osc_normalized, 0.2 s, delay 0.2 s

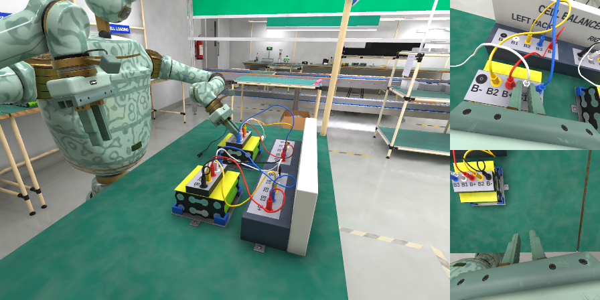R 368 -348 253, 15 2 -99, 19 -98 1, 20. L 529 128 117, 72 0 -69, 0 -100 0, 13. Base. Camera 752 -695 431, -29 86 -41, 95 32 1

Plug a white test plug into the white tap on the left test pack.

[-0.001, -0.002, -0.001, 0.000, 0.000, 0.000, 0.63, 0.001, 0.006, 0.037, 0.000, 0.000, 0.000, 1.00, 0.000, 0.000, 0.000]
